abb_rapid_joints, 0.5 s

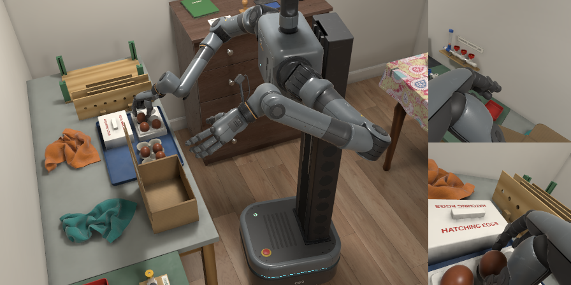R joints 30 55 -60 100 7 -63 112, 621 -245 73, 25 15 -96, 78 -62 11, 22, tips 16 19 124, 25 69 125, 6 45 63, -14 43 56. L joints -48 63 76 132 -99 60 -96, 418 395 486, 68 -45 -57, -56 -83 -1, 96, tips 17 13 122, 29 -106 123, 6 -107 125, -18 -107 121. Torso joints 765. Base. Camera 496 1480 1456, -8 -73 -68, -98 16 -6
T_ROB_R: MoveAbsJ [30.1,55.1,-60.4,100.0,6.6,-62.8,112.5], vmax, fine, tool0;
T_ROB_R: g_MoveTo 21.7;
T_ROB_R: Set_thumb [16.1,18.6,123.6];
T_ROB_R: Set_index [25.5,68.6,124.7];
T_ROB_R: Set_middle [5.6,44.9,63.3];
T_ROB_R: Set_ring [-13.6,43.3,56.1];
T_ROB_L: MoveAbsJ [-47.8,63.4,76.0,131.6,-98.8,59.9,-95.5], vmax, fine, tool0;
T_ROB_L: g_MoveTo 96.0;
T_ROB_L: Set_thumb [16.9,12.6,122.0];
T_ROB_L: Set_index [29.1,-105.9,123.5];
T_ROB_L: Set_middle [5.6,-106.9,124.6];
T_ROB_L: Set_ring [-18.0,-107.0,121.0];
Set_torso [764.9];
Set_base [0.0,0.0,0.0];

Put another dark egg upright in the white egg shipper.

T_ROB_R: MoveAbsJ [29.5,53.9,-60.8,98.0,5.1,-61.6,113.1], vmax, fine, tool0;
T_ROB_R: g_MoveTo 6.2;
T_ROB_R: Set_thumb [17.9,29.6,121.8];
T_ROB_R: Set_index [24.6,58.5,122.4];
T_ROB_R: Set_middle [5.6,44.5,63.6];
T_ROB_R: Set_ring [-13.4,43.4,56.1];
T_ROB_L: MoveAbsJ [-47.8,63.4,76.0,131.6,-98.8,59.9,-95.6], vmax, fine, tool0;
